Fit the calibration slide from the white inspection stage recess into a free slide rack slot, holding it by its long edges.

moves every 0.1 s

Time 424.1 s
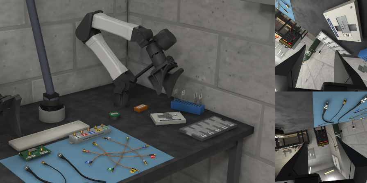C519 R408646554570553453557496582075 L529646658539562432557542571075

L500500500500500500466
L502501499503502498500
L505503497507505495500
L506508496515512492500
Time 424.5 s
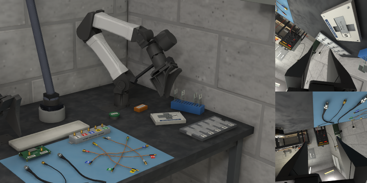C519 R408646554570553453557496582075 L529648658538565434560537571041

L507513495523519488500
L507515496528524486500
L506516499531528485500
L505514503532530485500
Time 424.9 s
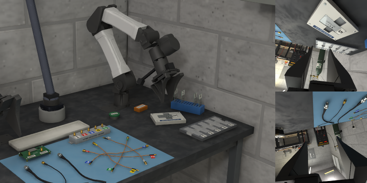C519 R408646554570553453557496582075 L531654657533578447582504557041

L503510507532531485500
L502507510532532486500
L501504513531532487500
L500502514530533487500
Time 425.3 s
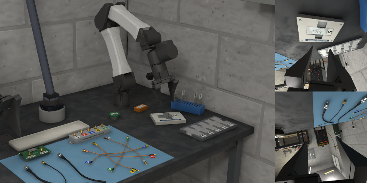C519 R408646554570553453557496582075 L531657661532589466594474519041

L500499515530533488500
L500499515530534489500
L500502516531535490500
L500502515531536490500
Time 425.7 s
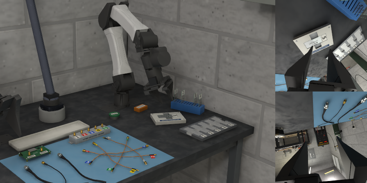C519 R408646554570553453557496582075 L531657666534593485588462470041

L501503512531536491500
L502505509532535491500
L503505506532535492500
L504505501531535492500
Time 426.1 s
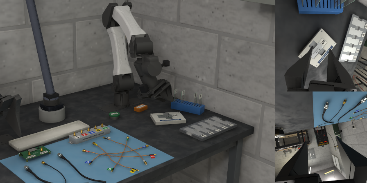C519 R408646554570553453557496582075 L532658667542591501562471427041

L506505495530535491500
L506507492528533491500
L506510491526529492500
L504511493520522494500
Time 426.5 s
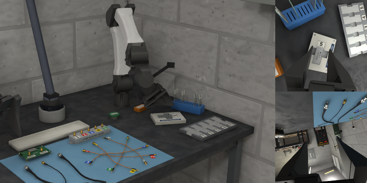C519 R408646554570553453557496582075 L534660665553584510529493404041

L502511495513514496500
L501509498507508498500
hold
hold
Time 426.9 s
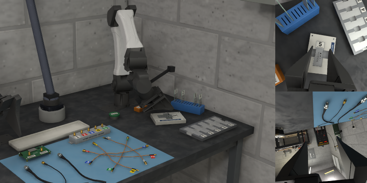C519 R408646554570553453557496582075 L534663664556582511520500402041

hold
L498506501501500500500
L496511501500500501500
L495516501499499501500
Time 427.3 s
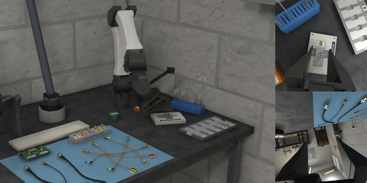C519 R408646554570553453557496582075 L534664664555582512520500402041

L494518501498499501500
L494519501498499501500
L495517501498499501500
L496515501
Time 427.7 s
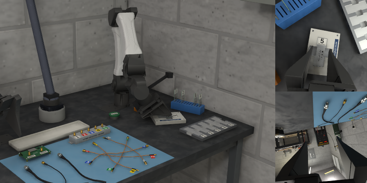C519 R408646554570553453557496582075 L533669664555583510522498402041

L497512501
L498510501
hold
L498506500
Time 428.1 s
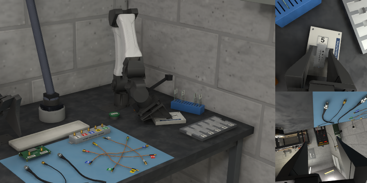C519 R408646554570553453557496582075 L532671664555583510522497402041

hold
L498504501
hold
L498504501500500502492
hold
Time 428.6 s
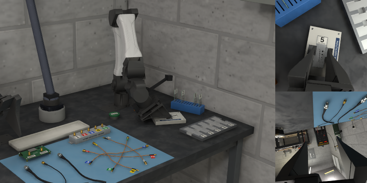C519 R408646554570553453557496582075 L533672664555583510522497402033

L498504501500500502492
hold
L497504502501500502492
hold
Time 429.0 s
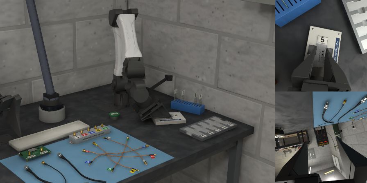C519 R408646554570553453557496582075 L533672664555583510522497402025

L498504502
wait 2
L499497500500500501500
L501490499499500500500
L501481499497498500500
L501474499495495501500
L503472502489488503500
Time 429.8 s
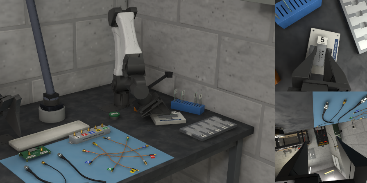C519 R408646554570553453557496582075 L533667664555583510524496403025

L504475506484481504500
L505479510478474506500
L506483511475470506500
L507485511473467506500
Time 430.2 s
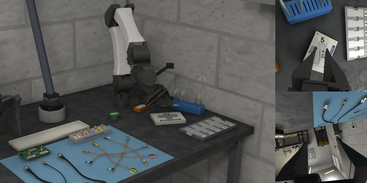C519 R408646554570553453557496582075 L535660667548588505549478415025

L507485509472466506500
L508485507471466506500
L510485504470466505500
L510486503470466504500
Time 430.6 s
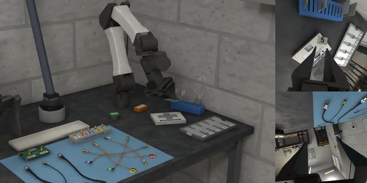C519 R408646554570553453557496582075 L537656670541591494578461451025

L511487503470466504500
L512487502469467503500
L514488501469467503500
L514492501470467503500
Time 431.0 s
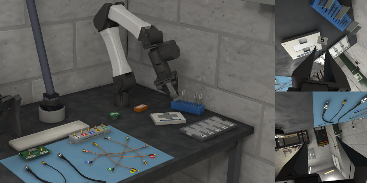C519 R408646554570553453557496582075 L540654672540589479591459499025

L514495502470467503500
L516496503469468502500
L517498504469468502500
L517501506468469502500
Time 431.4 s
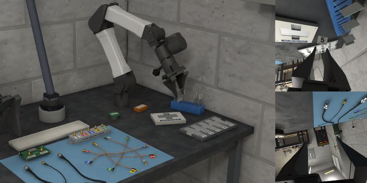C519 R408646554570553453557496582075 L546652673547581466584471546025

L517502507468470502500
L517502509469471501500
L517501509470474500500
L514500508476479499500
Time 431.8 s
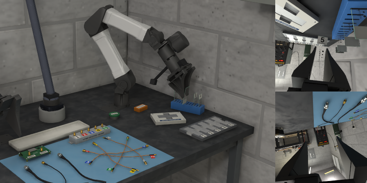C519 R408646554570553453557496582075 L551653675558569456563496578025

L510500506482485499500
hold
L503500501495496500500
hold
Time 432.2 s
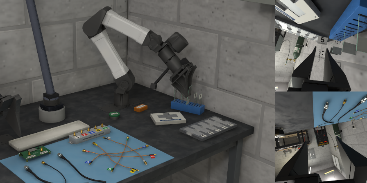C519 R408646554570553453557496582075 L554653677564562455552508585025

hold
L504498504499500499500
L507497509500501498500
L511495516
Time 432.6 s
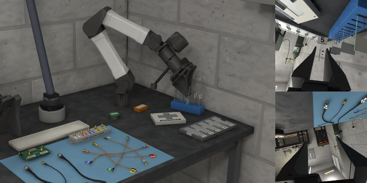C519 R408646554570553453557496582075 L554653678564562455552508585025

L514494520501501497500
L516492521500501496500
L515495518500501495500
L510503512500500497500
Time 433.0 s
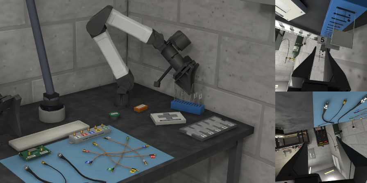C519 R408646554570553453557496582075 L558653685565561455553506585025

L504510506500500499500
L501512502
L498513500
hold
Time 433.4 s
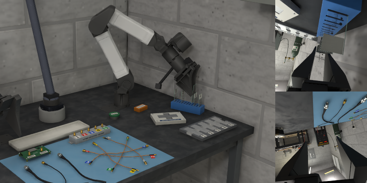C519 R408646554570553453557496582075 L560655686566560455552505585025

L499506500
hold
hold
L500504500
L500505501
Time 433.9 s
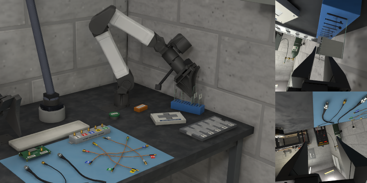C519 R408646554570553453557496582075 L560656686566560455552505585025

L500507501
L500507501500502500500
L501507501501502499500
L501507501502501499500
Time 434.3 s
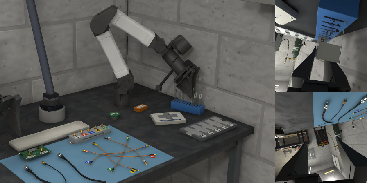C519 R408646554570553453557496582075 L560657687566560455554504584025

L500505500503500498500
L500504501504500498500
L499505501505500498500
L498506500504500498500
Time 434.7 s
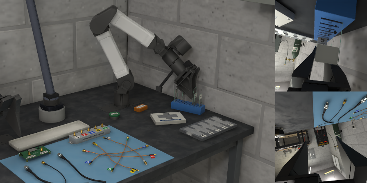C519 R408646554570553453557496582075 L560658687567560457553501585025

L498504500503500498500
hold
hold
hold
L499504500500500500509
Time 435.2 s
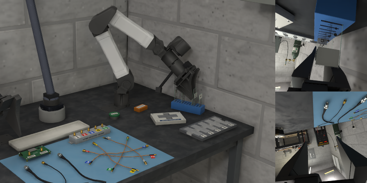C519 R408646554570553453557496582075 L560658687568560458553499585025

L498506500499500501500
L498508500498500500500
L498510499
L497512499497500500500
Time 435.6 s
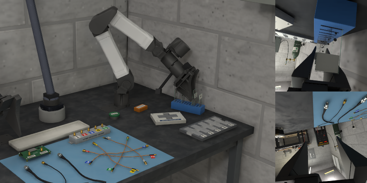C519 R408646554570553453557496582075 L560660687569559457553500585025

L497512499497500499500
L498511499
L498510499498500500509
L498508499
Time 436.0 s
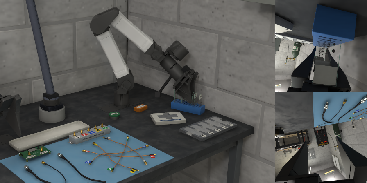C519 R408646554570553453557496582075 L560663687570557456553500585026

L498507499
hold
hold
hold
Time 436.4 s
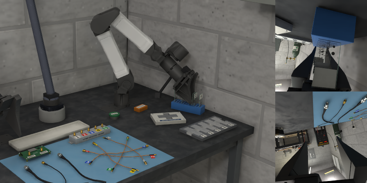C519 R408646554570553453557496582075 L560663687570557456553500585026

hold
hold
L498504499498500501518
L498503499
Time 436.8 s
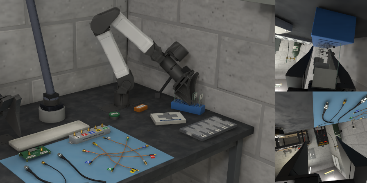C519 R408646554570553453557496582075 L560663687570557456553500585044

hold
L498502499499500501500
L499494500500500500500
L500485501501500499500
L499473503
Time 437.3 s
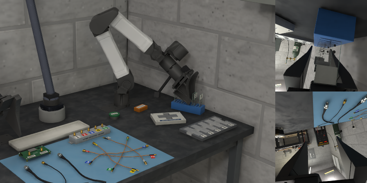C519 R408646554570553453557496582075 L559662687569557456553501585044

L499462504
L495453505
L491450506
L489456506
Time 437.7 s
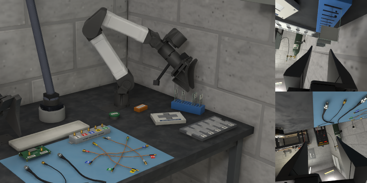C519 R408646554570553453557496582075 L557648689570557457553499585044

L490465505
L493478503
hold
hold
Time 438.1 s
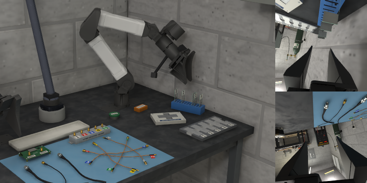C519 R408646554570553453557496582075 L555642690570557457553500585044

hold
L500494500500501498500
hold
hold
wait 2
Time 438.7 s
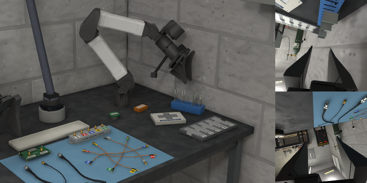C519 R408646554570553453557496582075 L555642690570557457553500585044

hold
hold
hold
hold
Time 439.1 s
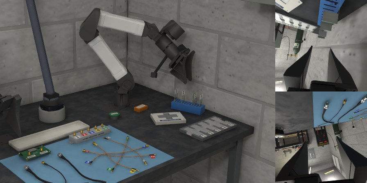C519 R408646554570553453557496582075 L555642690570557457553500585044

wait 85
L500496500
hold
hold
hold
hold
hold
hold
hold
hold
hold
hold
hold
hold
hold
hold
hold
hold
hold
hold
hold
hold
hold
hold
hold
hold
hold
hold
hold
hold
hold
hold
hold
hold
hold
hold
hold
hold
hold
hold
hold
hold
hold
hold
hold
hold
hold
hold
hold
hold
hold
hold
hold
hold
hold
hold
hold
done
